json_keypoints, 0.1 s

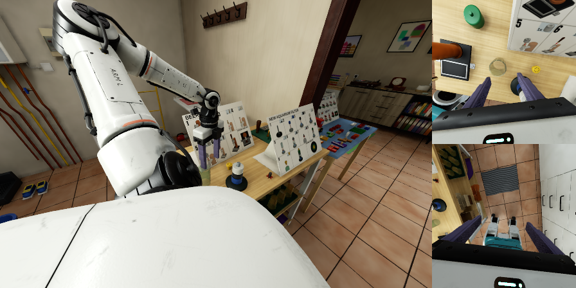R 370 41 374, 0 0 -100, 0 -100 0, 128. L 180 561 137, 0 0 -100, 76 64 0, 76. Base. Head 77 32. Camera 91 87 523, 20 82 -53, 97 -23 0
{"right": {"points": [370.5, 40.6, 493.8, 370.4, 114.7, 373.8, 370.4, -33.3, 373.7]}, "left": {"points": [179.3, 560.3, 256.8, 216.4, 591.4, 137.0, 143.3, 529.7, 136.6]}, "base": [0.0, 0.0, 0.000], "head": [1.336, 0.564]}

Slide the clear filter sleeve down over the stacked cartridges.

{"right": {"points": [370.4, 40.7, 493.6, 370.5, 114.7, 373.6, 370.4, -33.3, 373.6]}, "left": {"points": [155.7, 566.6, 248.4, 191.9, 598.0, 128.4, 118.7, 536.3, 128.4]}}
